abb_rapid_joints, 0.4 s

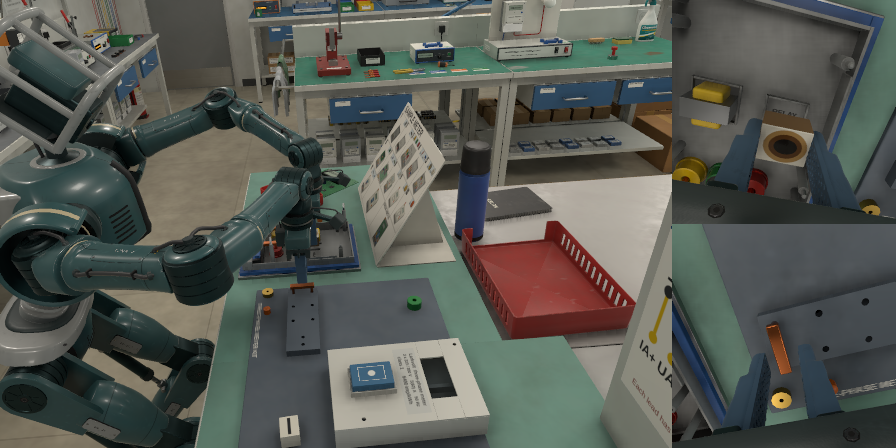R joints 101 34 -97 96 -81 89 -111, 476 -136 79, 0 0 -100, -14 -99 0, 25. L joints 107 10 -110 73 111 -80 52, 519 23 71, 0 0 -100, -12 -99 0, 37. Torso joints 266. Base. Camera 420 -1019 710, 13 85 -51, 98 -18 -5
T_ROB_R: MoveAbsJ [101.0,34.4,-96.6,95.8,-80.9,88.9,-111.1], vmax, fine, tool0;
T_ROB_R: g_MoveTo 25.0;
T_ROB_L: MoveAbsJ [107.0,10.3,-109.6,73.3,111.0,-79.6,51.7], vmax, fine, tool0;
T_ROB_L: g_MoveTo 37.0;
Set_torso [266.2];
Set_base [0.0,0.0,0.0];

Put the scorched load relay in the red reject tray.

T_ROB_R: MoveAbsJ [106.7,40.8,-94.9,96.8,-76.8,94.4,-102.5], vmax, fine, tool0;
T_ROB_L: MoveAbsJ [112.7,16.6,-108.0,76.4,114.1,-85.0,52.9], vmax, fine, tool0;
T_ROB_L: g_MoveTo 0.1;
Set_torso [267.5];
Set_base [-0.1,0.0,0.0];
